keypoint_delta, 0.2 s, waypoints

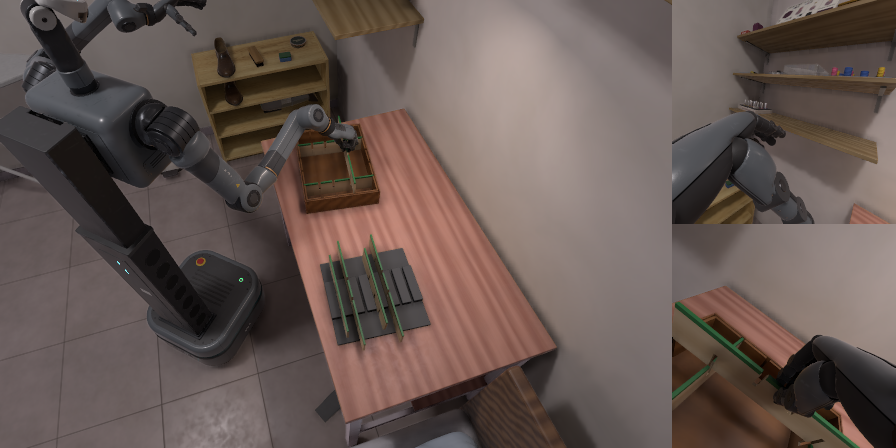R 20 1057 1083, 9 100 2, 97 -9 22, 0, tips 16 40 124, 24 56 125, 6 55 124, -13 42 57. L -471 689 1324, 84 54 5, -19 38 -91, 96, tips 17 13 122, 29 -106 123, 6 -107 125, -18 -107 121. Base. Camera 1187, -1 82 57, 100 2 0

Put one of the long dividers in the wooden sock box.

R500503499t505531484i499482492m500486492r500499501 L500500500 B500500500
